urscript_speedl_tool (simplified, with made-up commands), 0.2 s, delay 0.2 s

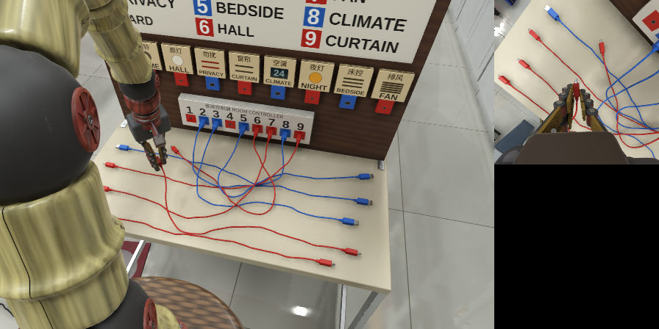R -254 708 655, -6 99 9, 86 1 52, 12. Camera 820, -1 74 67, 100 1 0

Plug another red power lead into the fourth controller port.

speedl(in_tool([0.030, 0.183, -0.020, -0.08, -0.02, 0.66]), a=5)
rq_move(255)
